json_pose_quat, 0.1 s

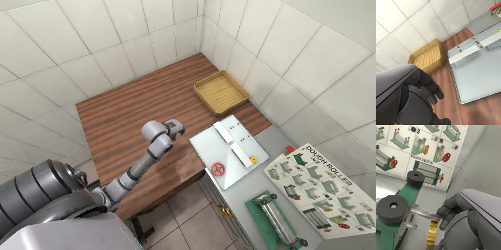R 375 -492 68, 9 20 -98, 85 -52 -3, 36, tips 14 21 124, 23 75 125, 5 68 124, -12 42 58, -27 39 53. L 390 291 218, 0 0 -100, -100 0 0, 33, tips 15 -23 124, 23 -71 126, 5 -71 126, -11 -40 66, -27 -37 59. Base. Head 43 63. Camera 206 43 939, 33 31 -89, 68 -73 0
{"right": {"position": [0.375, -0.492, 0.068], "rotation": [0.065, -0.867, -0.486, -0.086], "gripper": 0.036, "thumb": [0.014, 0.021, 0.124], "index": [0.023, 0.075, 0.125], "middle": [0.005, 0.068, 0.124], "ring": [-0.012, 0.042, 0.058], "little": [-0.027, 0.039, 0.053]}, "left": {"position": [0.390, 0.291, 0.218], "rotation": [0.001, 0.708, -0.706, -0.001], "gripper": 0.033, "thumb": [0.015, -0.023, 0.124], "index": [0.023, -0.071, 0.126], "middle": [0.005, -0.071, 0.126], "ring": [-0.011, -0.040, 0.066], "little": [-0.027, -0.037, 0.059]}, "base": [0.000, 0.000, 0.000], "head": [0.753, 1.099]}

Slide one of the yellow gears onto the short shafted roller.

{"right": {"position": [0.380, -0.480, 0.063], "rotation": [0.103, -0.862, -0.477, -0.139], "gripper": 0.020, "thumb": [0.015, 0.029, 0.123], "index": [0.022, 0.068, 0.124], "ring": [-0.012, 0.042, 0.057], "little": [-0.027, 0.040, 0.052]}, "left": {"middle": [0.005, -0.071, 0.125], "ring": [-0.012, -0.041, 0.065], "little": [-0.027, -0.038, 0.059]}}
